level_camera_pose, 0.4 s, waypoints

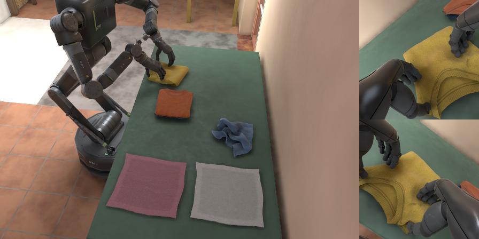R -119 1049 1497, 0 99 16, 100 0 0, 56, tips 15 11 125, 21 82 125, 4 82 125, -13 83 121, -28 85 109. L -72 1049 1626, -6 99 -15, -93 0 38, 56, tips 15 -11 124, 21 -82 125, 4 -83 125, -12 -83 121, -28 -84 109. Base. Camera 1878, 1 68 73, 100 -2 0
R470762624500599516600500500056t500500500i500500500m500500500r500500500l500500500 L482762656494599485407500538056t500500500i500500500m500500500r500500500l500500500 B500500500

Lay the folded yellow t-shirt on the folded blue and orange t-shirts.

R470763624500599516600500501055 L482763656494599486408500539056
